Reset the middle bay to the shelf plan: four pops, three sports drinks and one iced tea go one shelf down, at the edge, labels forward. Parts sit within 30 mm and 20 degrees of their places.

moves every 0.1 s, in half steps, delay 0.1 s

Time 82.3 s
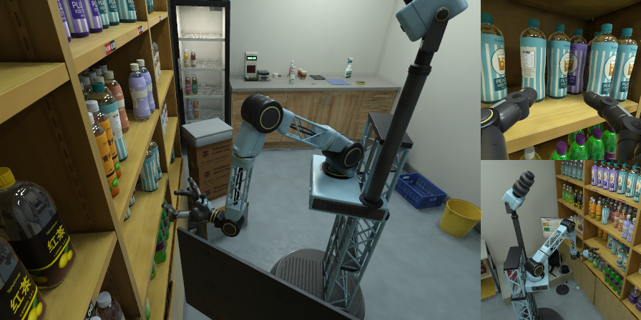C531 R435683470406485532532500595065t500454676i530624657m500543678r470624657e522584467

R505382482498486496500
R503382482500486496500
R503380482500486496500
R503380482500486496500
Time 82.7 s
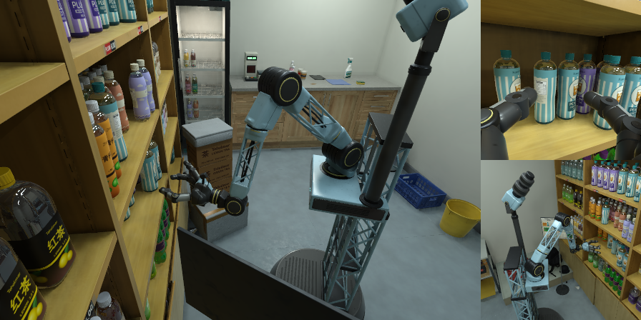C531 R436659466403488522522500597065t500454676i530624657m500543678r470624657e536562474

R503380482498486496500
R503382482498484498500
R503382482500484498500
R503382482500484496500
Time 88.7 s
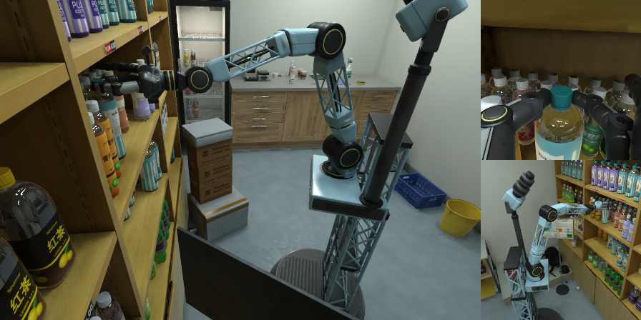C531 R403556441404500471471500596023t500476675i530595676m500522678r470595676e574529502

R512494504
R524494509
R540494513
R552496514
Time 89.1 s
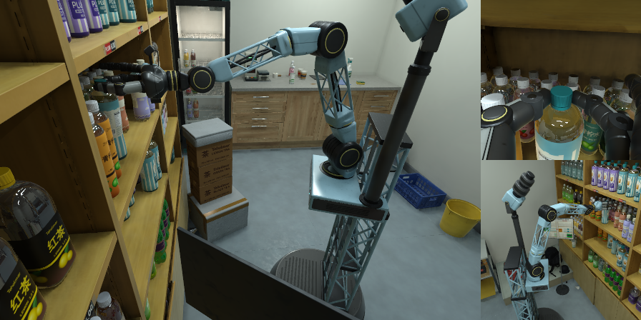C531 R405556441404500471471500596023t500476675i530595676m500522678r470595676e576528503

R566496516
R580496516
R595494521
R603500523500502500500
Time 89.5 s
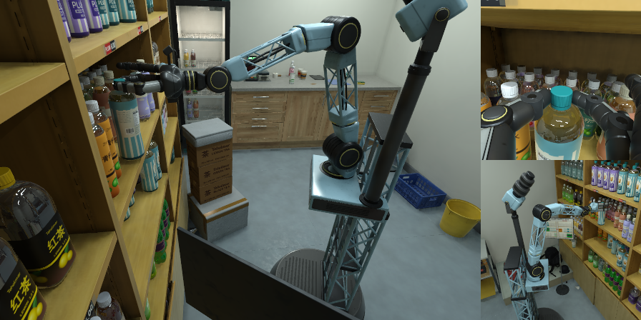C531 R419556444404500471471500596023t500476675i530595676m500522678r470595676e587524506

R603510523500506500500
R595522523500510500500
R581538523500514500500
R567550526500518500500
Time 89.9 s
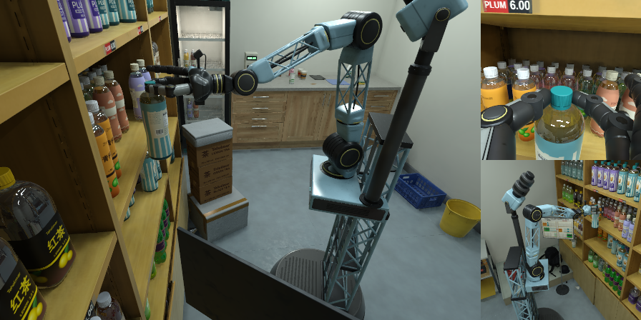C531 R439559449403499475475500597023t500476675i530595676m500522678r470595676e605520509

R549566528500524498500
R535580529500528498500
R519596531500532498500
R507606532500536500500
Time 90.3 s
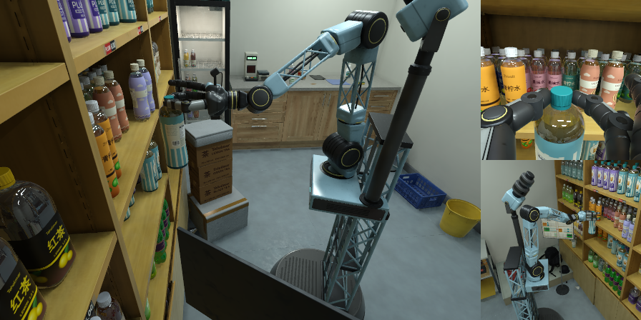C531 R449573455400500491491500600023t500476675i530595676m500522678r470595676e610520509

R497610534500540500500
R493614534502540500500
R493614534502540500500
R493614534500540500500e390538441
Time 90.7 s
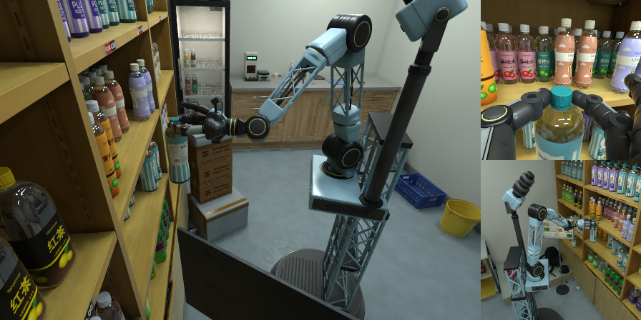C531 R449595462401500517517500599023t500476675i530595676m500522678r470595676e595522503

R491612532500540500500
R491612532500540500500
R485610532500540500500
R477606529500538500500
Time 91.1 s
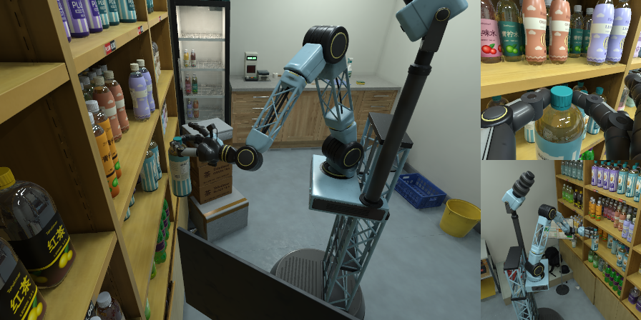C531 R448618470409500542542500591023t500476675i530595676m500522678r470595676e573531492

R465596525500534500500
R453586519500530500500
R440570514500524500500
R428558508500518500500
